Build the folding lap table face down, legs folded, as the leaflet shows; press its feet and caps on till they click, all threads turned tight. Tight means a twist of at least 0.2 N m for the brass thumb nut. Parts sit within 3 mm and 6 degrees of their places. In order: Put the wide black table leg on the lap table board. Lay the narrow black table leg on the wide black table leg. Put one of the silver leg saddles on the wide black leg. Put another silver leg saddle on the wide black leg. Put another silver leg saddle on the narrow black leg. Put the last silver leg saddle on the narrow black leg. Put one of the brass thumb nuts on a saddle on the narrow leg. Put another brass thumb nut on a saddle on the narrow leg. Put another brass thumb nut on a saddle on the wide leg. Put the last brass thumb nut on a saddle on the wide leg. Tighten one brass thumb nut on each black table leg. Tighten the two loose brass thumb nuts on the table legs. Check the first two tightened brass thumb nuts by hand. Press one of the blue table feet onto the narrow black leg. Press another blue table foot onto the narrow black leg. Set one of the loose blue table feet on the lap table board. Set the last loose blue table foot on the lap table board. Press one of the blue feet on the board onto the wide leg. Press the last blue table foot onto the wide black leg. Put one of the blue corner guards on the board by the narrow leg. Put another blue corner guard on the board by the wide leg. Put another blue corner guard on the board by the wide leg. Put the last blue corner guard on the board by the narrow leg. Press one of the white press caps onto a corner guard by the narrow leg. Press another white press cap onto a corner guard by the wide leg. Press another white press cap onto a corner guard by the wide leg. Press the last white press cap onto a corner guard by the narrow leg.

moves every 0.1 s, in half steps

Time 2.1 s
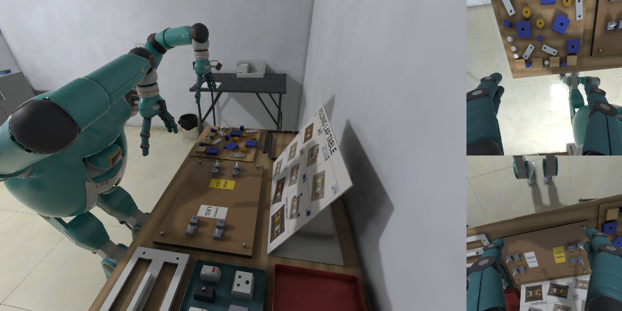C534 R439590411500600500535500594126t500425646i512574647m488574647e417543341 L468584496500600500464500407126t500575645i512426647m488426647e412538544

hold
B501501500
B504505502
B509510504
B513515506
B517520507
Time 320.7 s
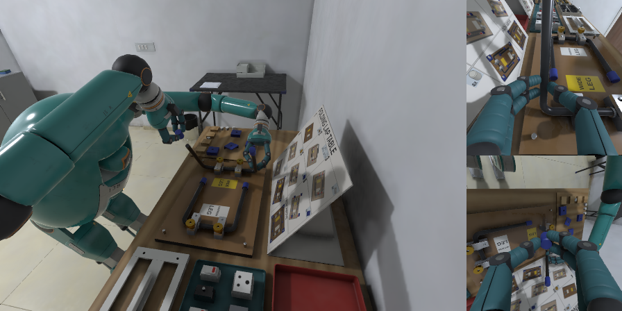C534 R459577396513583554519445581009t500487644i512512646m488514646e419553302 L516624417480550416403500524007t500512645i512488646m488488646e466596509

hold
R503516508
R504532515502498501500
R506542520
R506542520e511510505
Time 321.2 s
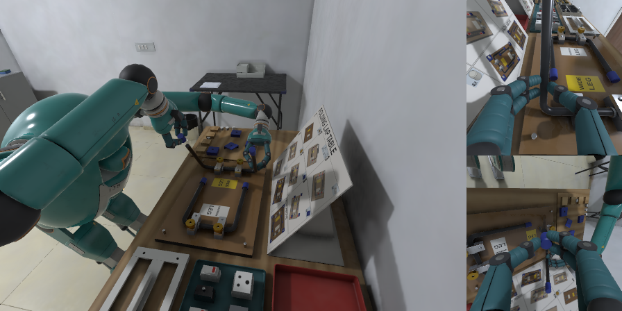C534 R459583399512583554518444581009t500487644i512512646m488514646e421556303 L516624417480550416403500524007t500512645i512488646m488488646e466596509

R505536518
R504526515
R503518512
R501512507
R500506504
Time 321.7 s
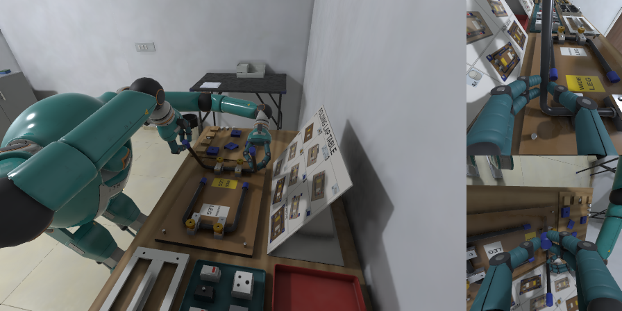C534 R460590402512583554518444581009t500487644i512512646m488514646e423557304 L516624417480550416403500524007t500512645i512488646m488488646e466596509

hold
hold
hold
R500506504
R502514510
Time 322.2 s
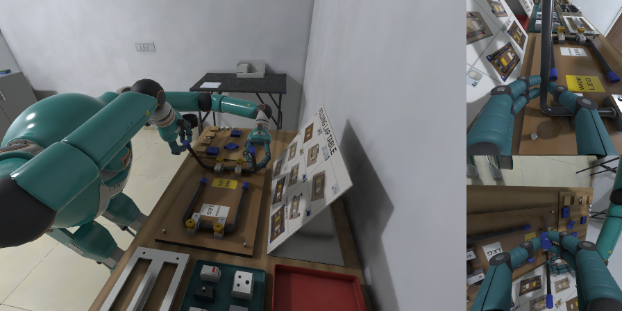C534 R461591403512583554518444581009t500487644i512512646m488514646e424558305 L516624417480550416403500524007t500512645i512488646m488488646e466596509

R502518510 Lt500478489m500517492
R502516510
R502514510
R502512510
R502514510
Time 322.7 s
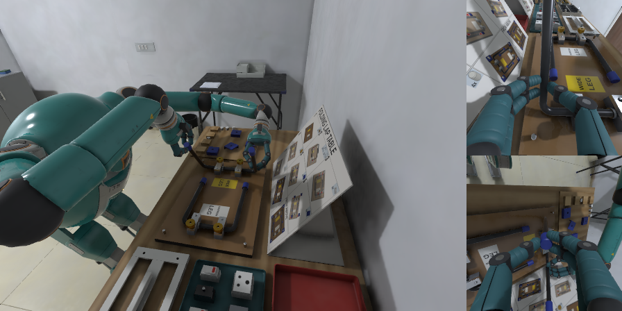C534 R461594405512583554518444581009t500487644i512511646m488514645e425559306 L516624417480550416403500524007t500512645i512488646m488488646e466596509

R502518510
hold
R506514507t500521489i500484493m500485494
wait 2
R506516507
R505518509
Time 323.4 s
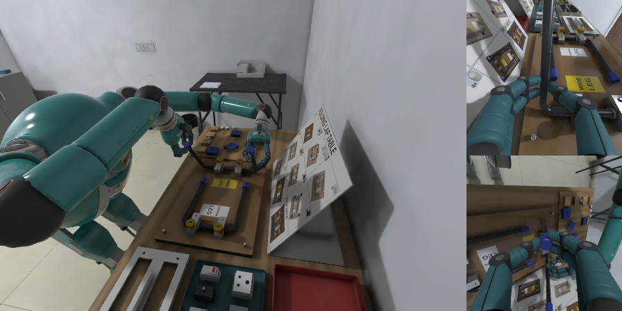C534 R461594406512583555518444581008t500487644i512512645m488514645e426559306 L516624417480550416403500524007t500512645i512488646m488487646e466596509

hold
R507520510
R507520510
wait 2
R506514505
R505508502
R504502500
R502498496
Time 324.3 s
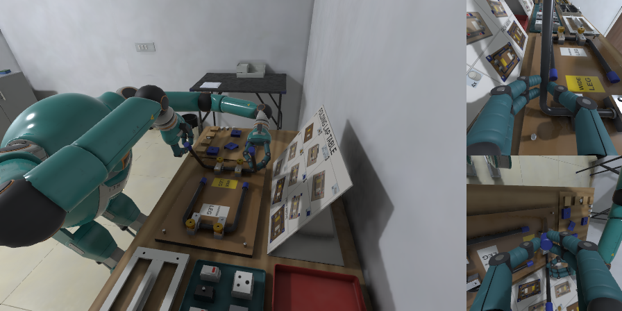C534 R461594406512583555518444581008t500487644i512512645m488514645e426560306 L516624417479550416403500524007t500512645i512488646m488487646e466596509

R501494494
R499490493
hold
R499494497
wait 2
R498498499t500516493i500487495m500487495
R500498500t500505498i500496499m500496499
R500498500t500499500i500501500m500501500
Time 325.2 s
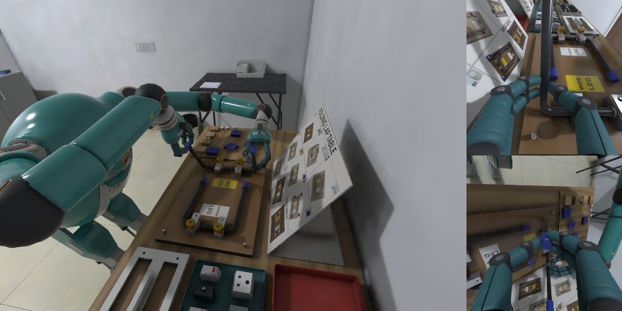C534 R461593405512583554518444581010t500486645i512512646m488515646e425559306 L516624417480550416403500524007t500512645i512488646m488488646e466596509

Rt500498500i500502500m500502500
Rt500498500i500503500m500503500
Rt500497500i500504500m500504500
Rt500494500i500508500m500506500
Rt500494500m500504500
hold
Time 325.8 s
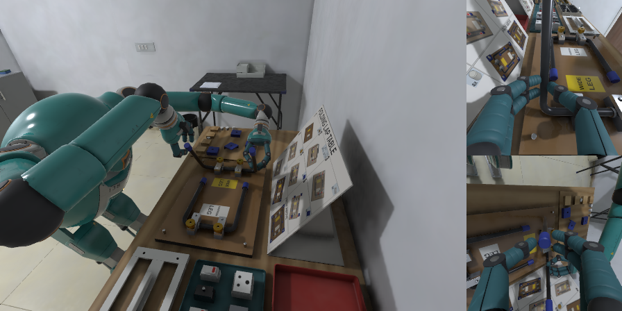C534 R461593405512583554518444581026t500479645i512521646m488522646e425559306 L516624417480550416403500524007t500512645i512488646m488488646e466596509

R500492491i500502500
R495476478497500501500e483482490
R490466454495500502500t500499501m500500501
R484468429488500501500
R481478408483500503500 L499500497503500499500
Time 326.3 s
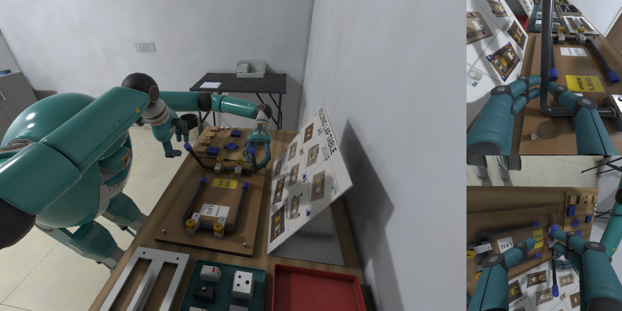C534 R458586393511586549519450584028t500477646i512522646m488522647e419556301 L516624417480550416403500524007t500512645i512488646m488488646e466596509

R478486400480500504500 L498502495510500498500
R478492395480500506500e443492465 L500502491520500496500
R478494395478500505500e443490470 L497504488529500494500
R478494393476500504500e444492472 L496504485536500492500
R478496393476500504500e447496476 L496506485539500491500
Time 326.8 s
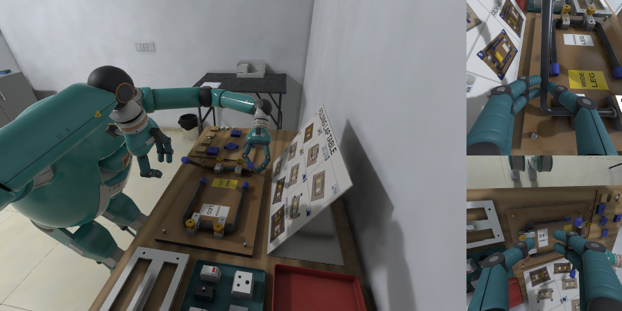C534 R452584364507595532521468592028t500477646i512522646m488522647e404554292 L515625414483570430403500524007t500512645i512488646m488488646e468589505

R478496395478500505500e448498479 L496508485537500491500
R478496395478500505500e449498481 L498508486537500491500
R478494395478500505500 L498508486538498493500
R478494395478500505500 L497510488538498493500
R478496395478500505500 L497512488537500491500
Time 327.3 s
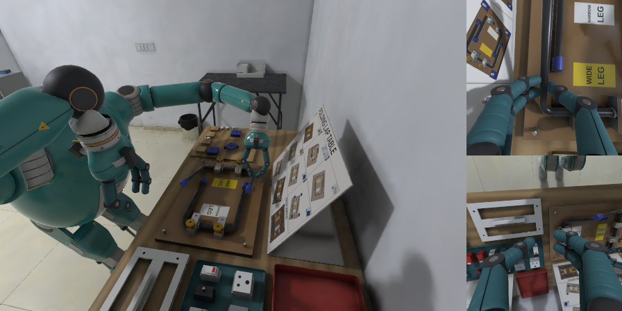C534 R445583335503599513522487597028t500477646i512522646m488522647e389554287 L515629412490591459403500523007t500512645i512488646m488488646e472579494

R479496398478500505500 L497510488537500491500
R483496417480500504500 L498510490537500491500
R489498442486500502500 L498512490539500491500
R493498468491500500500 L497512492534500493500
L498508495524500496500
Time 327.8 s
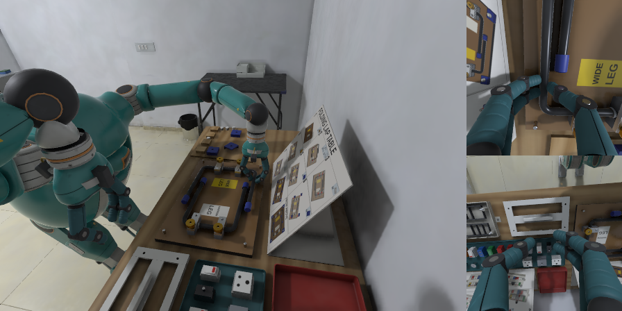C534 R442582318500600500522500598028t500477646i512522646m488522647e382555285 L514633410497600491403500523007t500512645i512488646m488488646e474573479

L499504497512500497500
R501500503 L500502500505500498500
L500500500
hold
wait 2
L497500501
